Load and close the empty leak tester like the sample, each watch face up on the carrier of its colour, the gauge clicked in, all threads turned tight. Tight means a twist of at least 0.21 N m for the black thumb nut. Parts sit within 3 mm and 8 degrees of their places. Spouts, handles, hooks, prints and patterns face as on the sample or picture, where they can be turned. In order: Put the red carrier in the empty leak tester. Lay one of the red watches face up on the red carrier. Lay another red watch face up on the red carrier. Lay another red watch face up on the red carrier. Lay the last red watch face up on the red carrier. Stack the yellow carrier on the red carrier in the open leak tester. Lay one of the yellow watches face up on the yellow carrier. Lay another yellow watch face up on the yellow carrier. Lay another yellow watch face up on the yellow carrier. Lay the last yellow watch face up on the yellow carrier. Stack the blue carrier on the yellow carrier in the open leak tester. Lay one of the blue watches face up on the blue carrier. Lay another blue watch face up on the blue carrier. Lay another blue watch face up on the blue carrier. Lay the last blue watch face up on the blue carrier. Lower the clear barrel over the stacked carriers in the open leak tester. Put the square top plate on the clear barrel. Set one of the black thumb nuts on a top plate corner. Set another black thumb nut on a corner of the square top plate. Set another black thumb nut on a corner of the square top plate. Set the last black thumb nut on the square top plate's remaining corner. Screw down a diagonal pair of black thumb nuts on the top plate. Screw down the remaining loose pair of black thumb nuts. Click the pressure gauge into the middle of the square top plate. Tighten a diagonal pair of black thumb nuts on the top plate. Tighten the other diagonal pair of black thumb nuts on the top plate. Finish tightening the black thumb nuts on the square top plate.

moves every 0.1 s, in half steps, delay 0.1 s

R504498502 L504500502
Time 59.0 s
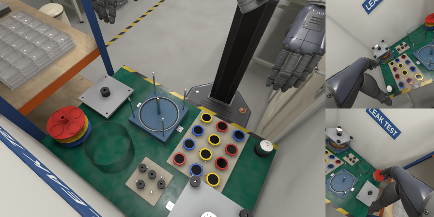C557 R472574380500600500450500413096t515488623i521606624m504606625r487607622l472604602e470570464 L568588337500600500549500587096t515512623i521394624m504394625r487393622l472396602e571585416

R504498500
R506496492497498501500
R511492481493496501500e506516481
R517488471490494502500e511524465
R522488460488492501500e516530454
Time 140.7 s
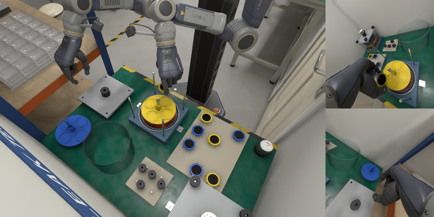C557 R425630369507600495443500418021t515521625i515572626m506544574r490540566l479540559e482610448 L499634360500600500482500598025t515481624i514427625m506455563r490458556l478458551e567612399

L500500500
hold
hold
hold
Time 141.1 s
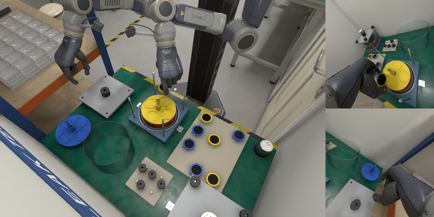C557 R425630369507600495443500418021t515521625i515572626m506544574r490540566l479540559e482610448 L499634360500600500482500598025t515481624i514427625m506455563r490458556l478458551e567612399

R504498500 L504498502
L504498500
hold
hold
hold
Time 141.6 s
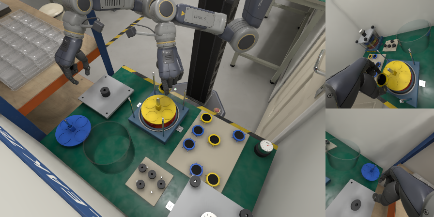C557 R426630369507600495443500418021t515521625i515572626m506544574r490540566l479540559e482610448 L499634360500600500482500598025t515481624i514427625m506455563r490458556l478458551e567612399

L502514501t500488498i502513497r500499499
L503528499t500489499i502512498
L503544499t500490498i502511498
L502552501t501490498i501510498
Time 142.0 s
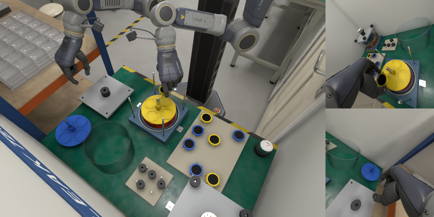C557 R426630369507600495443500418021t515521625i515572626m506544574r490540566l479540559e482610448 L499638360500600500482500598026t514482624i515427625m506455563r490457556l478458551e568612399

L504554502t501491499i501509499
L502546501
L502534501i501508499
L502522501t501492499r500500501
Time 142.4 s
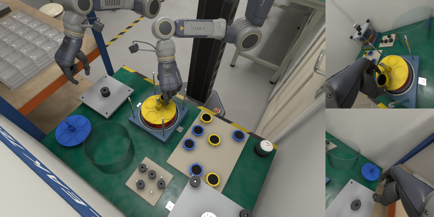C557 R426630369507600495443500418021t515521625i515572626m506544574r490540566l479540559e482610448 L500650360500600500482500598026t515482624i515427626m506455563r490457556l478458551e571613401

L502512501
L502506501m500500501l501500501
hold
hold
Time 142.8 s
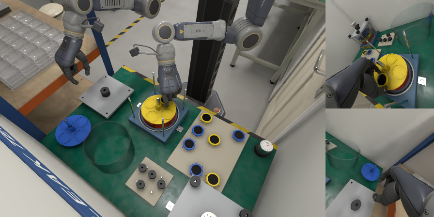C557 R426630369507600495443500418021t515521625i515572626m506544574r490540566l479540559e482610448 L500652360500600500482500598026t515482624i515427626m506455563r490457557l478458551e572613402

Lt501492499
hold
Lt501494499i500506499
Lt500498500i500502500
Lt500501500i500499500
Lt500502500i501498500
